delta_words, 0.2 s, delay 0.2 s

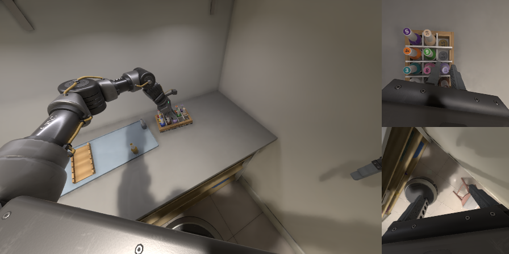R 565 387 140, 0 100 0, 98 0 -18, 110. L -100 532 576, 43 90 8, 18 0 -98, 24. Base. Head 10 48. Camera 615, 0 74 67, 100 0 0

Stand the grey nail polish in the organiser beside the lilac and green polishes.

R right 0 L left 34 up 39 near 4 ccw 7 open 6 B500500500 E500500
